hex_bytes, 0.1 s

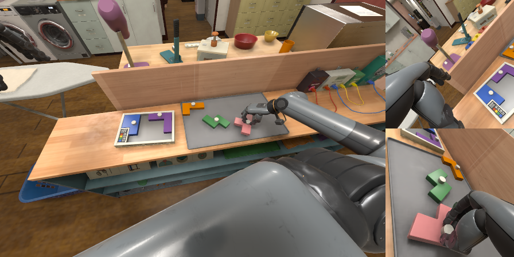R 294 546 410, 0 100 0, -80 0 60, 15, tips 17 29 123, 25 60 124, 6 61 124, -13 40 62. L -412 177 291, 0 100 1, -10 0 -99, 96, tips 17 13 122, 29 -106 123, 6 -107 125, -18 -107 121. Camera 601, 0 83 56, 100 0 0

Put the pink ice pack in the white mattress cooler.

8067F97B4800800800FF18018137FD8008008008007F17FB7FF8007EA800800800800800800000800800800800800800800800800800800800
